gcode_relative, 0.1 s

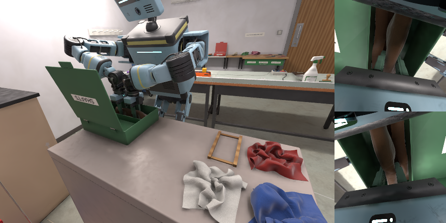R 351 -96 29, 0 0 -100, 100 0 0, 27. L 351 6 27, 0 1 -100, -100 0 0, 27. Base. Camera 946 548 420, -78 -45 -44, -47 88 -5

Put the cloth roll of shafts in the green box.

T1 G91 G1 X0.3 Y1.4 Z4.1 A0.0 B0.0 C0.0 S17.5
T2 G91 G1 X-0.3 Y0.6 Z5.2 A0.0 B0.0 C0.0 S0.0
